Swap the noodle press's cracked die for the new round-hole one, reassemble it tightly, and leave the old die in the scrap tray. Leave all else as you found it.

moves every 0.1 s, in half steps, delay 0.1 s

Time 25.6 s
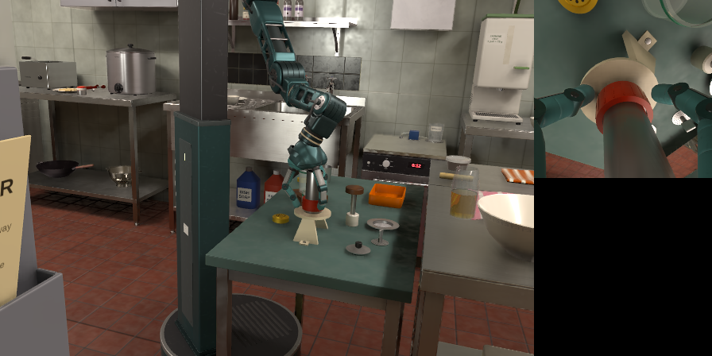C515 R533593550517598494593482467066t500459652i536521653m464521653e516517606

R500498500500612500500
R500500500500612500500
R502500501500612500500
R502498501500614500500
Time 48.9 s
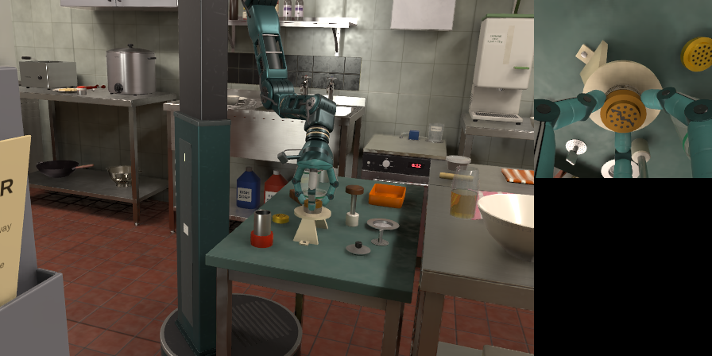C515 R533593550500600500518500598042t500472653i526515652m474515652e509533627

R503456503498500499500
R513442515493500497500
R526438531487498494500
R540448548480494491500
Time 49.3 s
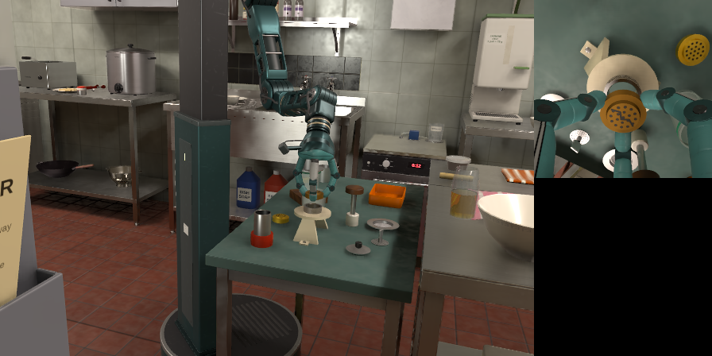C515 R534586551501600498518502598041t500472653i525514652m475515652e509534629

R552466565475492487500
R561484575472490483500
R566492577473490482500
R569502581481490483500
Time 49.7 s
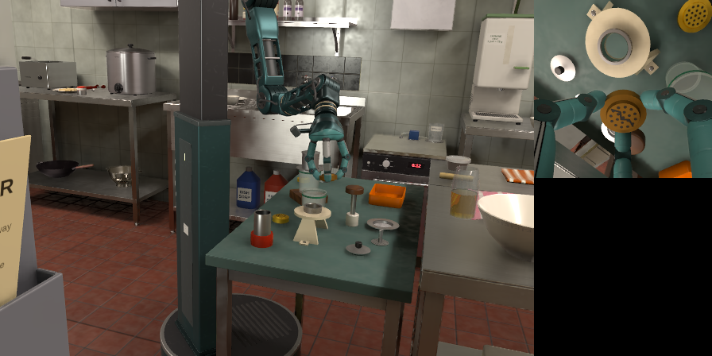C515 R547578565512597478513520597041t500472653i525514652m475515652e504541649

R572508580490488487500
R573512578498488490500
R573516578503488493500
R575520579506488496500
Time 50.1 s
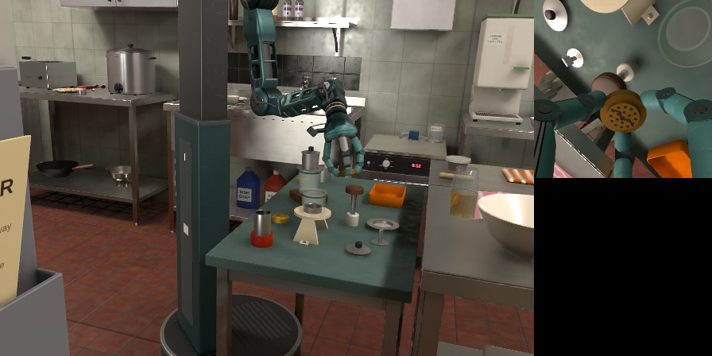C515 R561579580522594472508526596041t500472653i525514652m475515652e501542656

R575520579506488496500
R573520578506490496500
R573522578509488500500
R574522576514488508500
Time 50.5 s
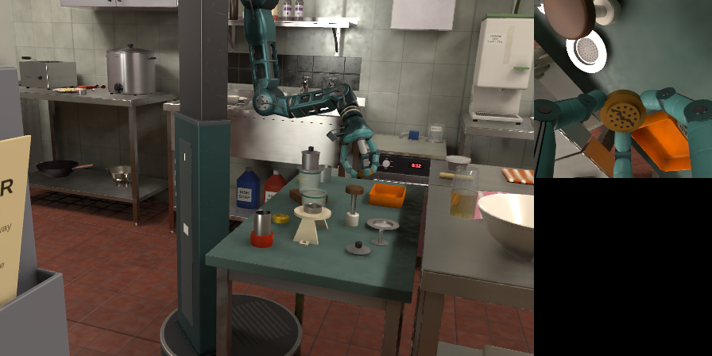C515 R578585599526594479500522598041t500472653i525514652m475515652e506542657

R574520574519488517500m523485488
R574520570520488524500m523485488
R571522566518490528500m523485488
R567526567515490526500m523485488
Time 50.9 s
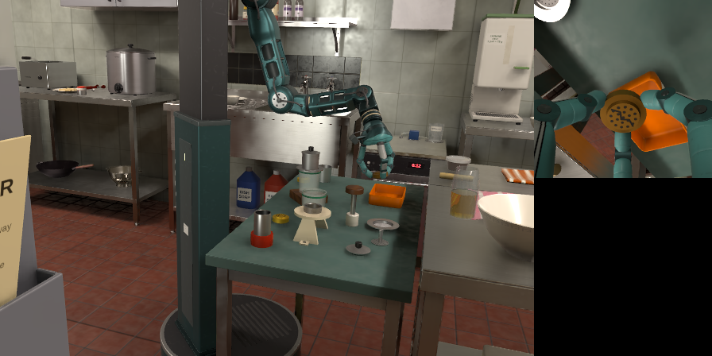C515 R594590615514599492490509599041t500472653i525514652m475515652e523537655

R560528562510490522500m523485488
R543530545507492514500m523485488
R524528526m523485488
R508518512500498500500m523485488
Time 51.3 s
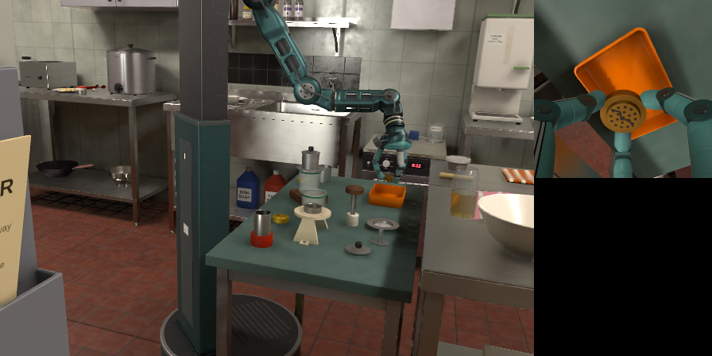C515 R604596626500600499483501599041t500472653i525514652m475515652e536531655

Rm523485488
Ri477486488m523485489
Ri477486488m523485489
R500502500i478486488m523485489
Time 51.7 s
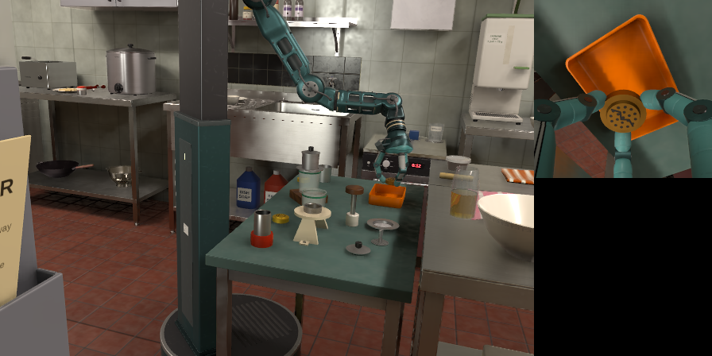C515 R605598627500600499482501598041t500472653i525514652m475515652e538530656

R497518497i478486488m523484488
R493536495i478486488m523484488
R495548498t500521491i478486488m523484488
R498548499i478486488m523484488
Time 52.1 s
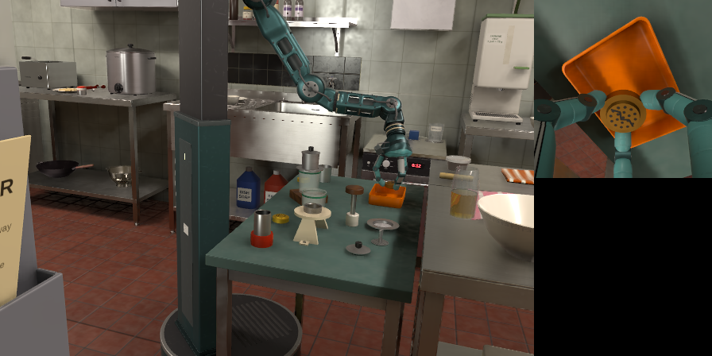C515 R604603627500600499482501598041t500472653i525514652m475515652e539529655

R500538500i478486488m523484488
R500524500i478486488m523484488
R500512500i478486488m523484488
Ri478486488m523484488
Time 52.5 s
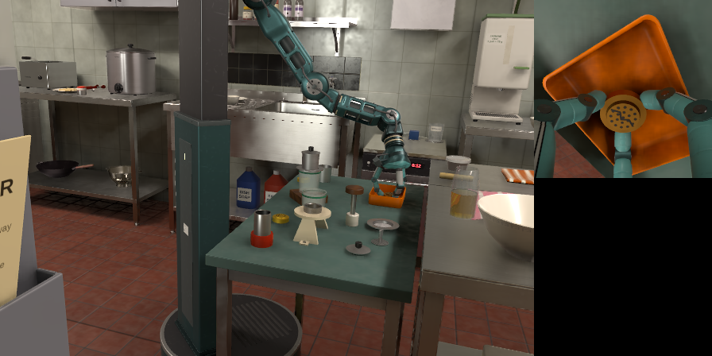C515 R605611627500600499482501598041t500472653i525514652m474515652e541527655

Ri478486488m523484488
Ri478486488m523484488
Rt500516494i483489492m517488492
R499500502500502500500t500505498i494496498m506496498
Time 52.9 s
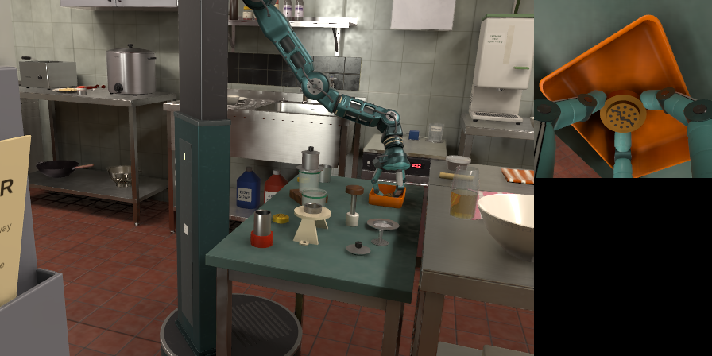C515 R604611626500600499482501598041t500472653i525514652m474515652e541527655

Rt500499500i501500500m499500500
R500498500500502500500t500499500
R500494500t500499500i501501500m499501500
R500478500t500498500i502501500m498501500
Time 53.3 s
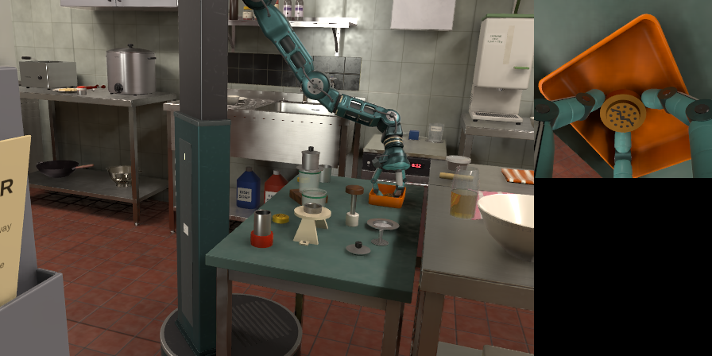C515 R604611627500600499484501599045t500470653i527515652m473516652e542527655

R500458500
R498446499t500492500i506504500m494503500
R495442496i505503500m496503500
R483450473499506497500
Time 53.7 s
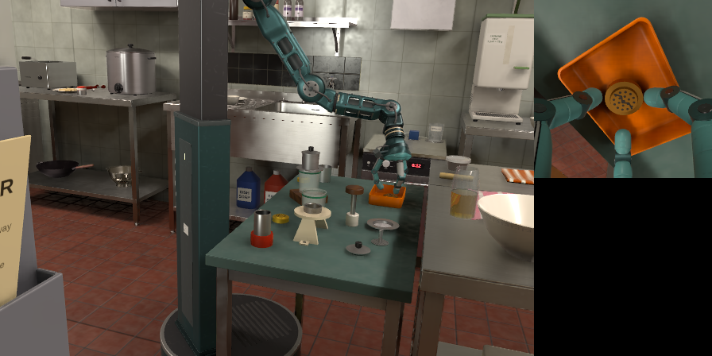C515 R604602626501600499484501599054t500465653i530517652m469518653e538529655

R472460450497512492500
R456468432494516484500
R444470423491518476500
R437474424486518472500t500501500
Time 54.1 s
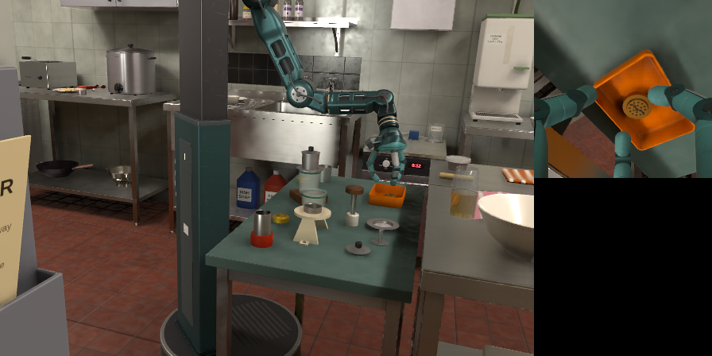C515 R596593613512599495495506600059t500461653i533519652m467519653e525536653

R435476430483518473500
R429476434484520478500
R423476431486522483500
R418478433491522491500
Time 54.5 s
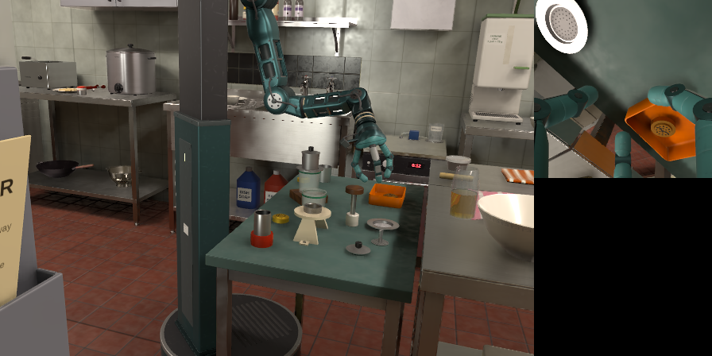C515 R583588600526595483509516598059t500462653i533519652m467519653e512540655

R415478436496522500500
R410478441498522504500
R407480448498522504500
R404486455498524504500
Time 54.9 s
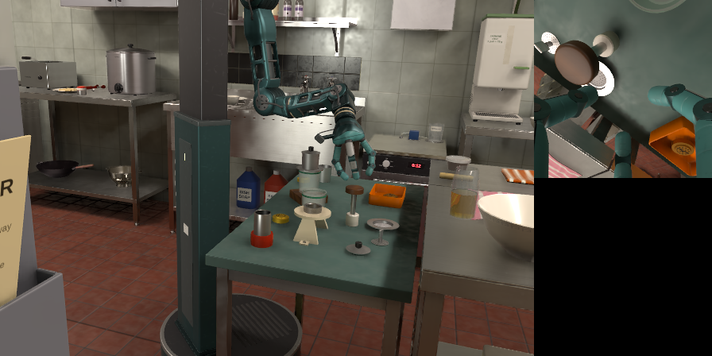C515 R565583586523594476525518595059t500462653i533519652m467519653e504542656

R400490458498524504500
R399494462502524505500
R397500466508526508500
R402508470515526511500
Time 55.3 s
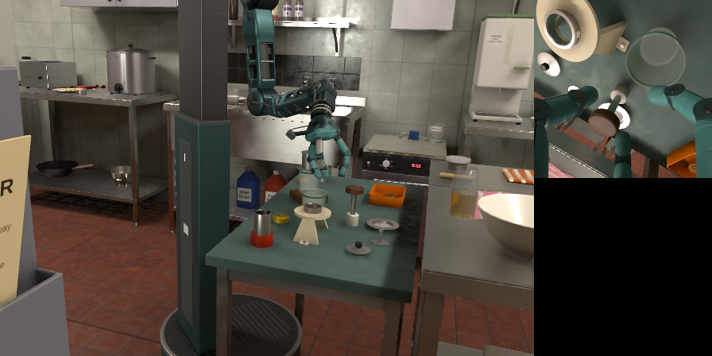C515 R543581577517595473541518590059t500462653i533519652m467519653e498542657

R407516474522524514500
R413528479527522514500
R420538482527520512500
R434556486525516509500
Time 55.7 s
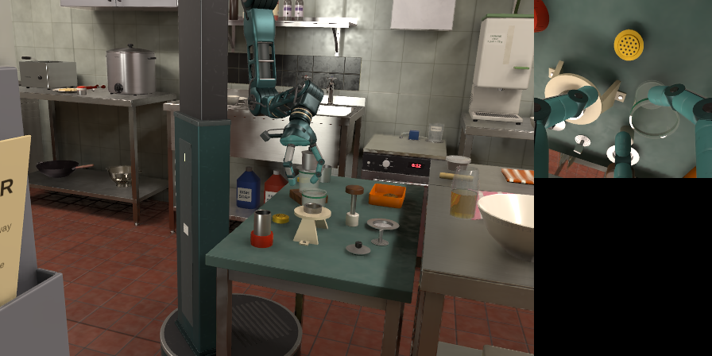C515 R523586573505599488554507584059t500462653i533519652m467519653e499542653

R448568490519514506500
R469566495511508505500
R487554499
R498530499500500500500
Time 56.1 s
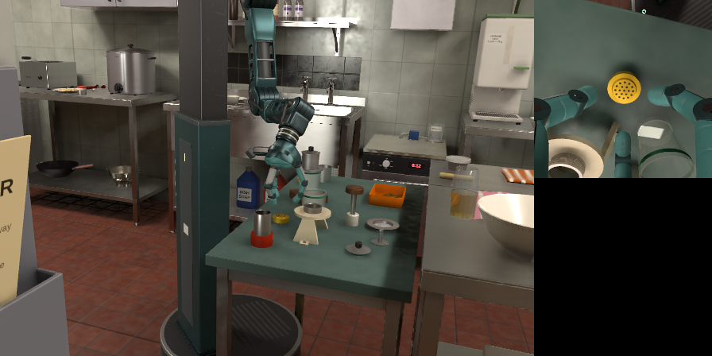C515 R513599571500600500561499579059t500462653i533519652m467519653e500541646

hold
hold
hold
R501514503
R500528504
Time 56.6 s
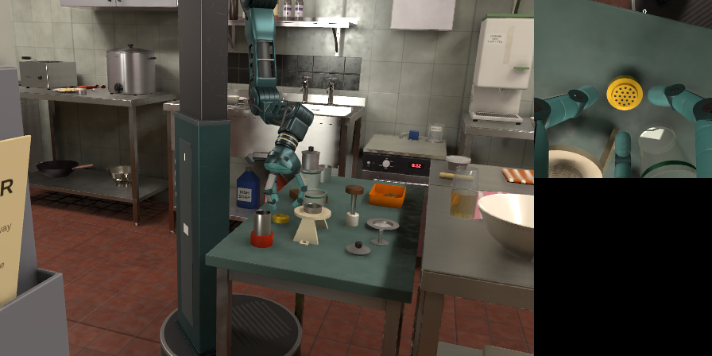C515 R513602571501600500561499579059t500462653i533519652m467519653e500541646

R500538504499498502500
R501538503t500504500i498499500m503499500
R500532500t500506500i496498500m504497500
R500522500498500499500t500506500
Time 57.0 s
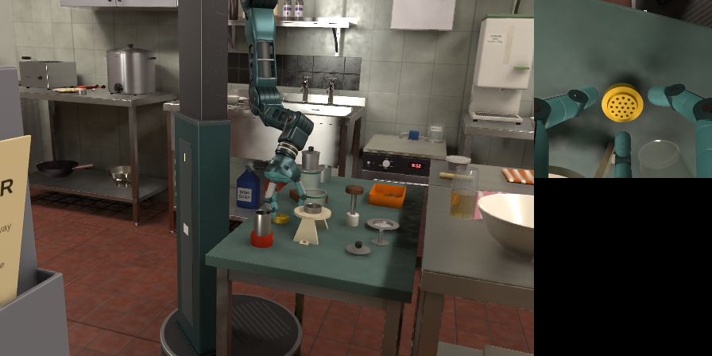C515 R514610572500600500560500580056t500464653i532519652m468518653e500541646

R500512500t500506500i496498500m504497500
Rt500506500i496498500m504497500
Rt500501499i496498500m504497500
Ri496498500m501500500
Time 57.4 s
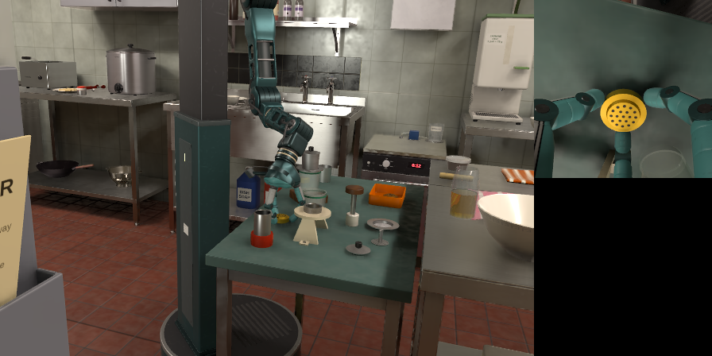C515 R514612572500600499560500580046t500470653i528516652m473516653e500541646

Rt500505498i496498498m505497498
Rt500514496i487492495m514492494
Rt500521493i479488490m523487489
Rt500521492i476486488m525486488
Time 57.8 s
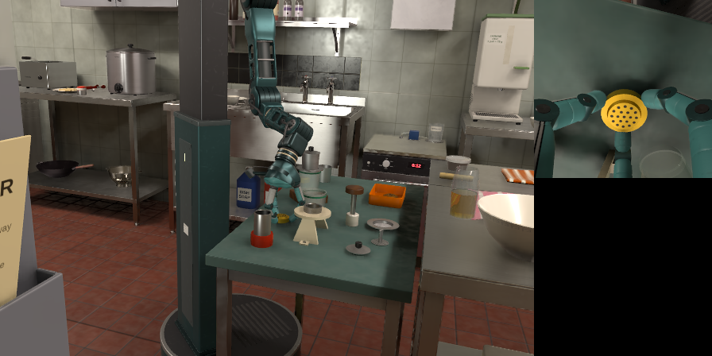C515 R514612572500600499560500580042t500472652i526515652m474515652e500541646

R500496500i476486488m525486488
R500480500
R500458500
R500434500m524487488
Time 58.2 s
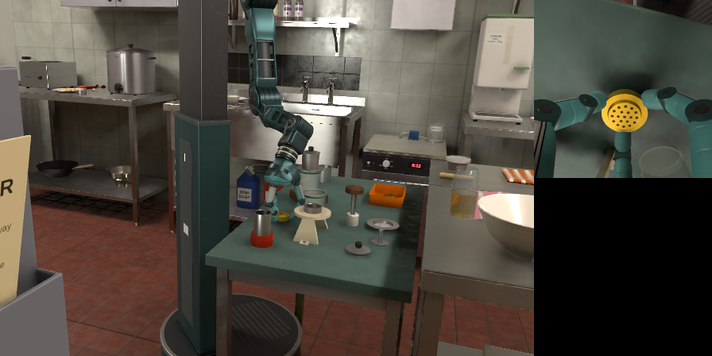C515 R514609572500600499560501580041t500473652i526515652m475515652e500541646

R501414498
R505406493500496500500
R514412484500490500500
R526432470502480501500
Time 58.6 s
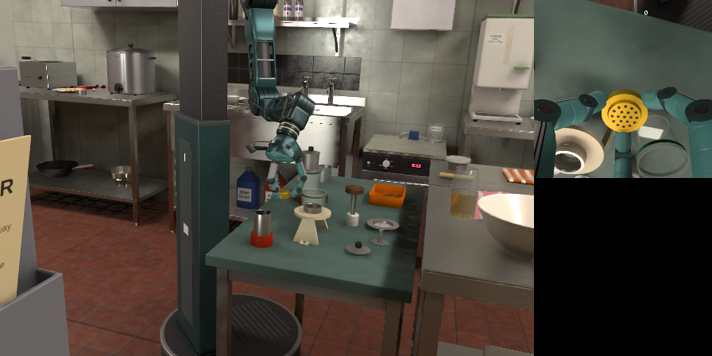C515 R515590570500600499558501582041t500473652i526515652m475515652e500541646

R539454456502472501500i476487488m525487488
R544476450500468500500i476487488m525487488
R545490448500466500500i476487488m525488488
R547500448500466500500t500520491i476487488m525488488
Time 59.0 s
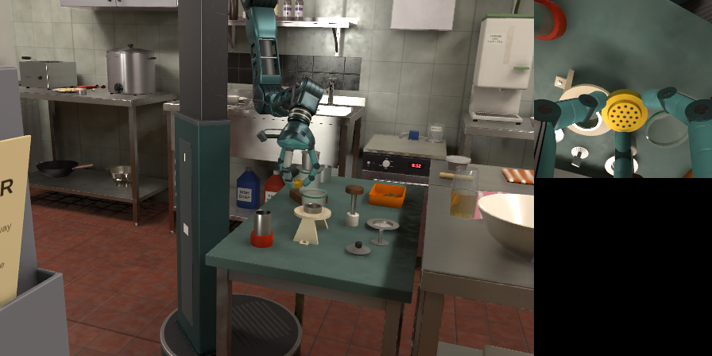C515 R524584560499600500538500593041t500473652i526515652m475515652e504538636

R547506448499468497500i476487488m525488488
R540508454499474497500i475487488m525488488
R531506465498482499500i475487488m525488488
R517502481i475487488m525488488
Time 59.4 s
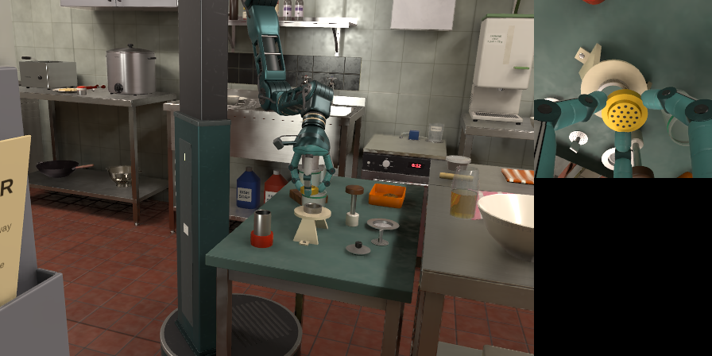C515 R532585551500600500519500598041t500473652i526515652m475515652e509534628

R507498494i475488488m525488488
R500498500500500500500i475488488m525488488
R499498502i475488488m525489488
Ri475488488m525489488
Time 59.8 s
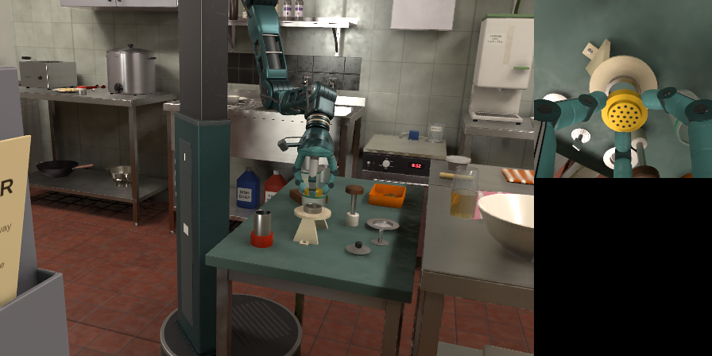C515 R533585550500600500518500598041t500473652i526515652m475515652e509533627

R500500500i475488488m525489488
R500512500i475488488m525489488
R500524500i475488488m525489488
R500530500i475488488m525489488
R498526499i475488488m525489488
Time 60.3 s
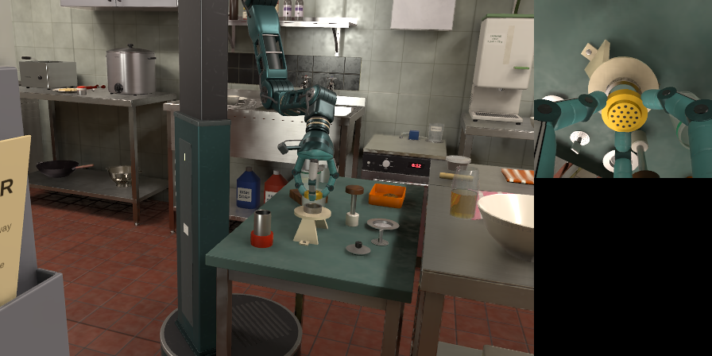C515 R533589550500600500518500598041t500473652i526515652m475515652e509533627

R498520499i475488488m526489488
R500514500i475488488m526489488
Ri475488488m526490488
Ri475488488m526490488
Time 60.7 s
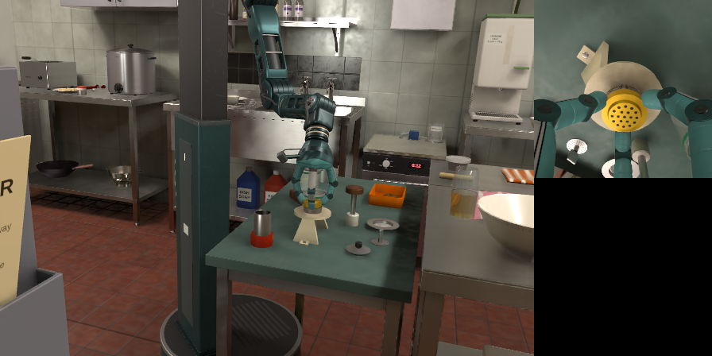C515 R533593549500600500518500598040t500473652i526515652m475515652e509533627

Ri475488488m526490488
Ri475489488m526490488
R500502500t500515494i481491492m520492492
Rt500505498i493497498m507497498
R500500500500502500500t500499500i501500500m499500500
Rt500499500
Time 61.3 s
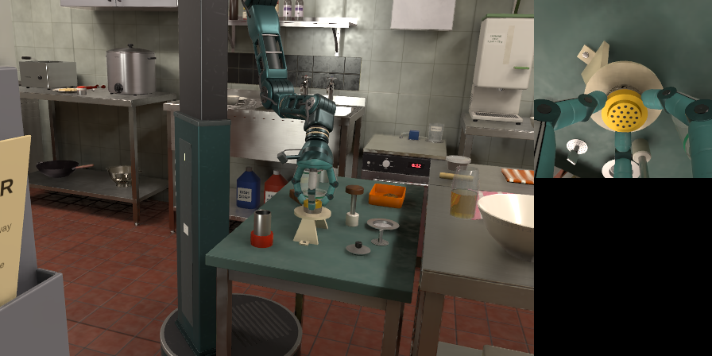C515 R533593549500600499519501598043t500472652i527515652m474515652e509533627

R500498500500502500500
R499480502i500500499m500500499
R497460501t500497500i503502500m497502500
R487452494495504498500t500493500i505503500m495503500
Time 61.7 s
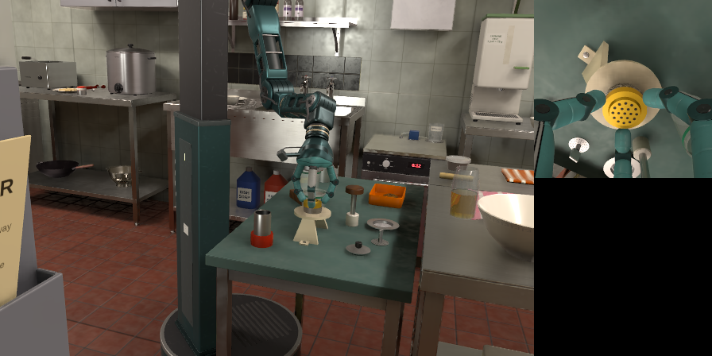C515 R533590550500600499520501598044t500471652i527516652m473516652e509533627

R474458489487506494500i504502500m496502500
R462472483477508492500i502501500m498501500
R451484478473512492500
R437492470478516495500
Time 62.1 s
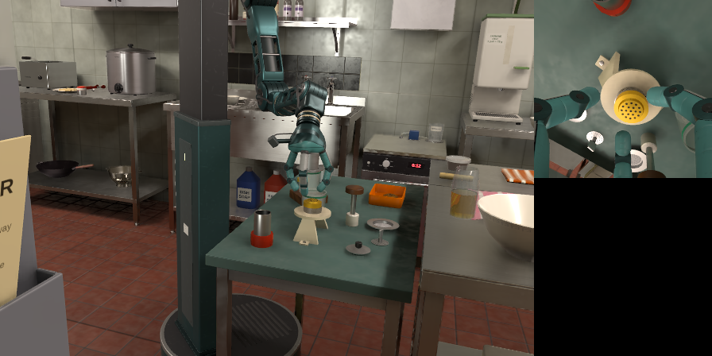C515 R527583546504599487525511596055t500464652i531518652m469518652e506535631

R426494461488518497500
R421498456500518500500
R425502456510518502500
R437508459521516503500
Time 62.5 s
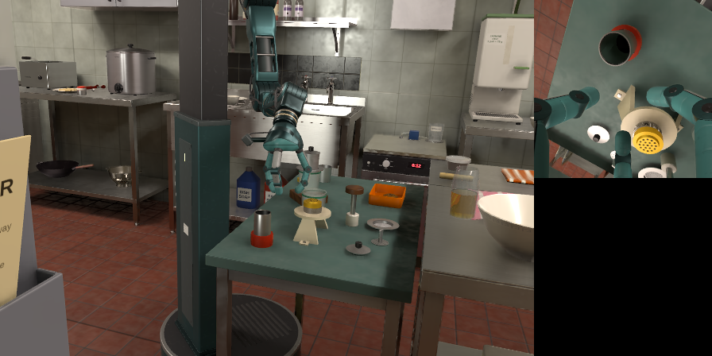C515 R511582538504598481537516591055t500464652i531518652m469518652e501536630

R452512466529512504500
R465520476524508504500
R477526488514504502500
R488520497506502501500
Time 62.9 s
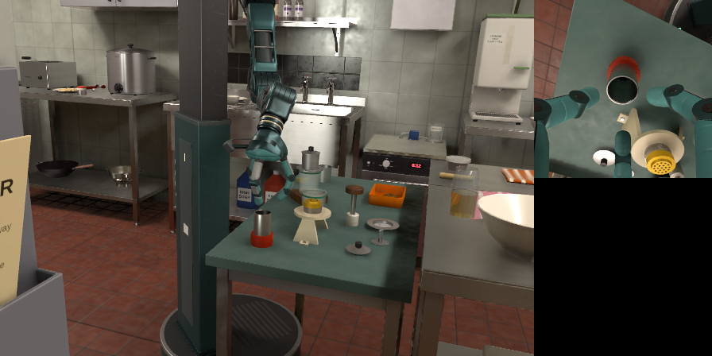C515 R502586532501600498544501590055t500464652i531518652m469518652e500528615

hold
R500500500
hold
hold
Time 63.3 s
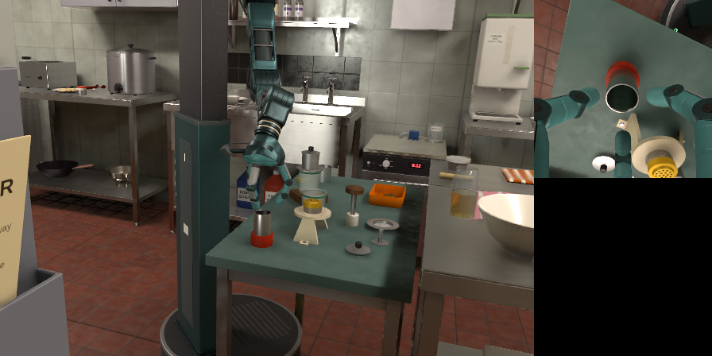C515 R501587532501600500545500590055t500464652i531518652m469518652e499526613

hold
hold
R500516500
R498534499
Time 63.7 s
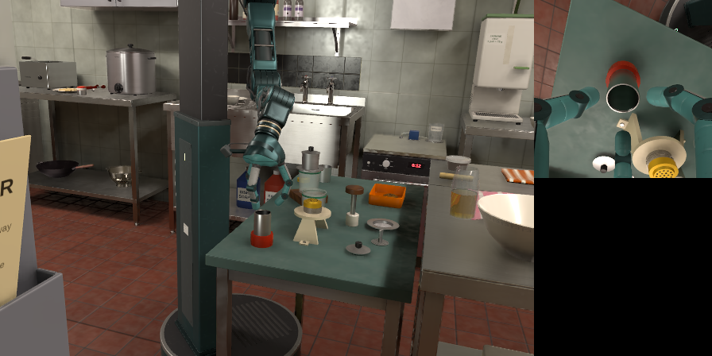C515 R501589532501600500545500590055t500464652i531518652m469518652e500526613

R498544499
R500544500t500503500i499499500m502499500
R500536500t500505500i497498500m504498500
R500526500
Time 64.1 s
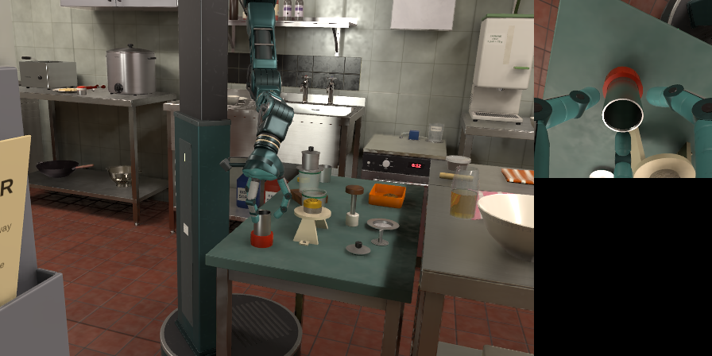C515 R501598532500600500544500590052t500466652i531518652m470517652e500525611

R500512500t500505500i497498500m504498500
R500504500t500505500i497498500m503498500
Rt500505500i497498500m503498500
Rt500505500i497498500m503498500
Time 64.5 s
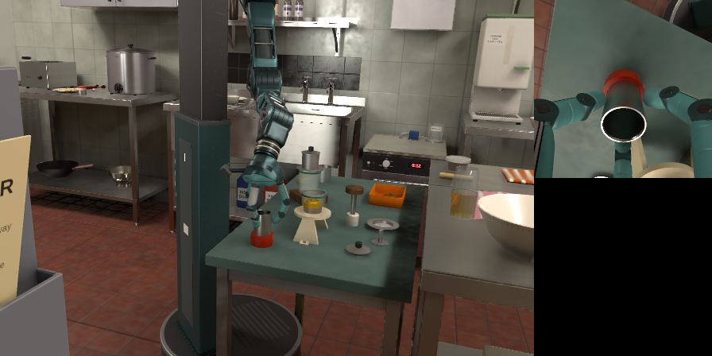C515 R501599531500600500545500590043t500472652i527516652m474515652e500524611

Rt500501500i497498500m503498500
Rt500499500i497498501m499500501
Rt500506498i494497498m507496498
Rt500521491i478487489m523487488
R500498500t500527487i470483482m531482481
R500480500
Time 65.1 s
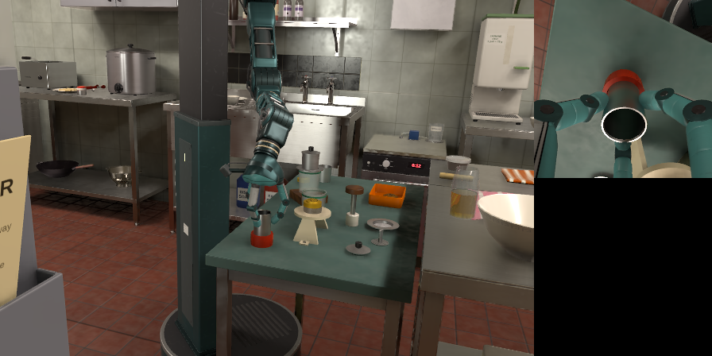C515 R501599531500600500545500590036t500475652i524514652m477514652e500524611

R502456501t500525487i470483481m531482480
R504430502500496500500t500528485i466481478m535480477
R508410506499492502500t500525487i470483481m531482480
R525402513500486500500t500528485i466481478m534480477
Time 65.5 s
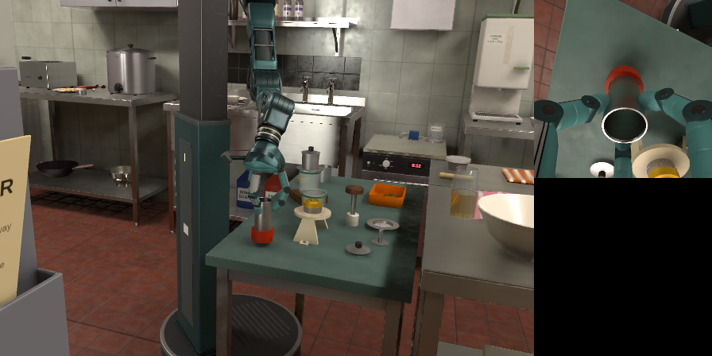C515 R501589532500600500543500590035t500476652i523513652m477513652e500526613

R540406522500482500500t500531483i463479474m538479473
R558418532502476501500t500532481i462478472m539478471
R572434540502472501500
R583448545501468498500
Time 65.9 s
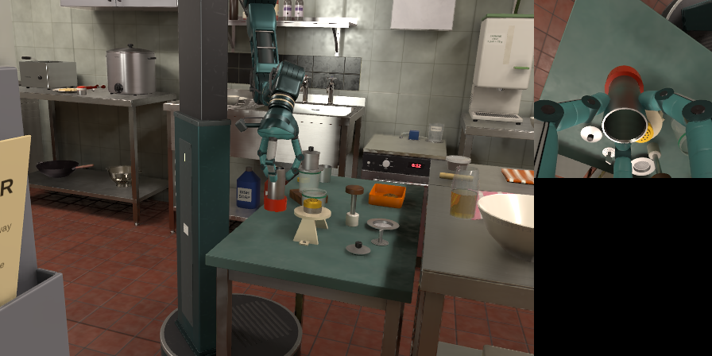C515 R513569538500600499527501596035t500476651i523513651m477513652e503529618

R584460548501468498500m539478471
R580472546502470501500
R570484540502476501500
R547504527501484498500
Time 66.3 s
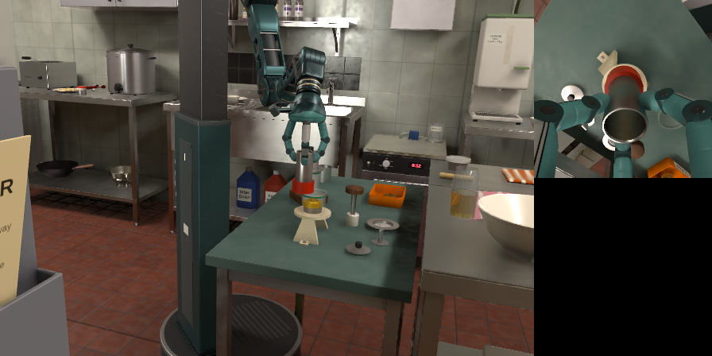C515 R529563548499600500505500600035t500477651i523513651m477513652e509531623

R527518514501490498500
R511514505
hold
Ri461479472m540479471
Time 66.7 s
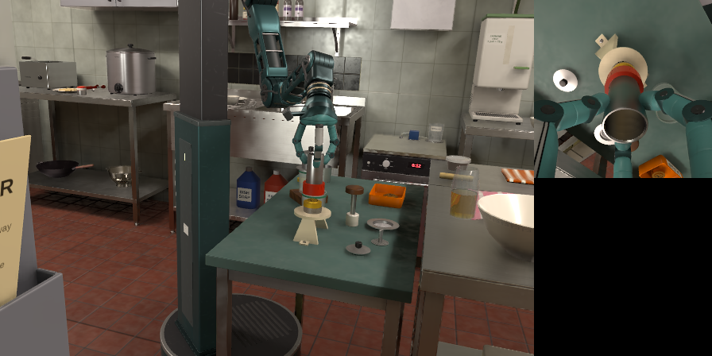C515 R533566550500600500501500600035t500477651i523513651m477513652e509532624

Ri461479472m540479471
R499500502i461479472m540479471
R498514499i461479472m540479471
R499528497503500499500i461479472m540479471
R498530499i461479472m540479471
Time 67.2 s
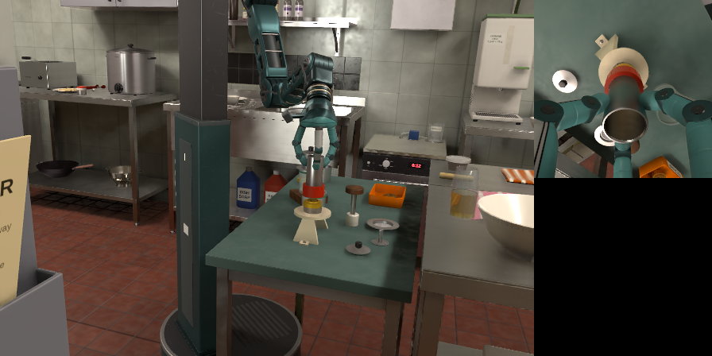C515 R533568549500600500501500600035t500477651i523513651m477513652e509532625

R500526500i461479472m540479471
R500524500i461479472m540479471
R500520500i461479472m540479471
R500516500i461480472m540479471
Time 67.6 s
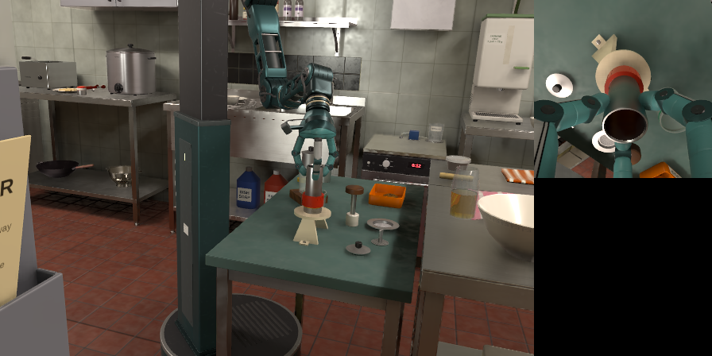C515 R533575549501600501501499600035t500477651i523513651m477513652e508532626

R499514502i461480472m540479471
R499508502i461480472m540479471
Ri461480472m540480471
Rt500531482i461480472m540480471
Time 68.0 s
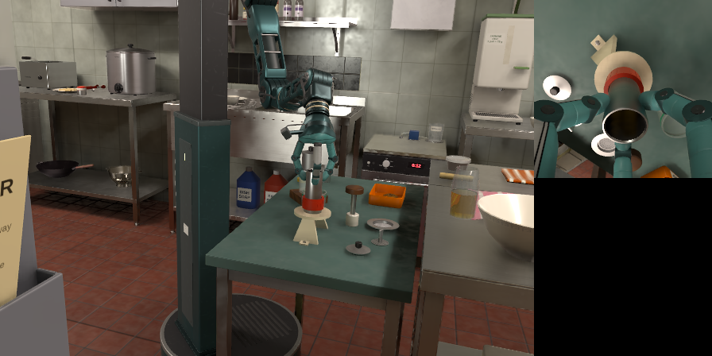C515 R533577549501600501501499600035t500477651i523513651m477513652e508533626

R500500500i461480472m540480471
R500502500t500524487i469484481m532484480
Rt500509496i488494495m512494495
R500500500500502500500t500499500i500500501m500500501
Rt500499500i501501500m499501500
R500504500t500499500i501501500m499501500
R500514500504496500500t500499499i501501499m499501499
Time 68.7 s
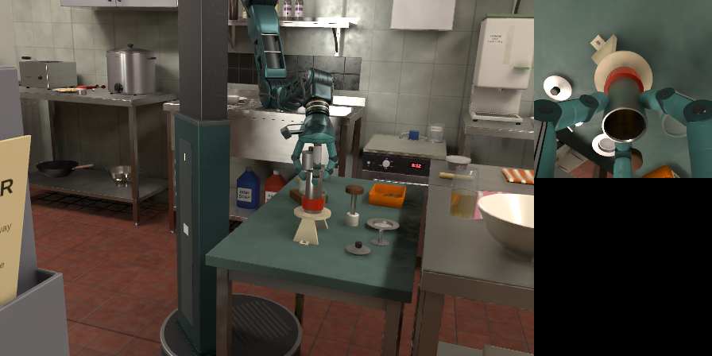C515 R533577549501600501502499600039t500474652i525514652m475514653e508533626

R500526500509488500500t500494500i504503500m496502500
R501532498513480501500t500485500i511506500m489506500
R499534497516476503500t500486501m491505501
R499538497516476503500t500491500i506503500
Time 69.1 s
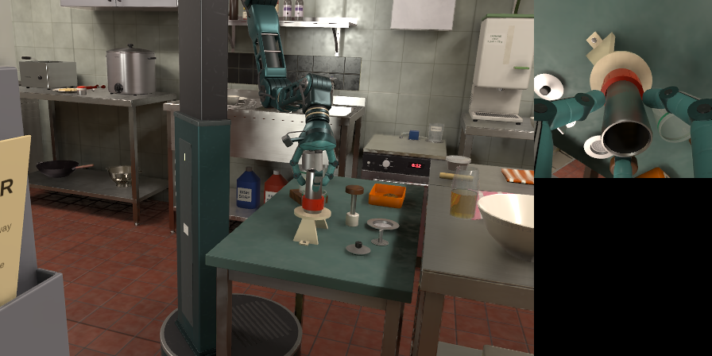C515 R533582549499600509491491599056t500464652i531518652m469518652e508531622

R501540498514480502500t500498500m498501500
R502540501508488501500
R500534500t500500501
R500520500
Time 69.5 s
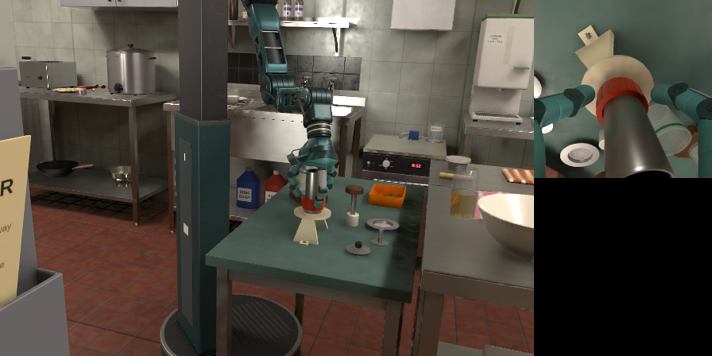C515 R533591549496598517480482596064t500459652i535520652m465520652e509528619

hold
hold
hold
Rt500504500i498499501m502499500
R502498501501502498500t500506500i496498501m504498500
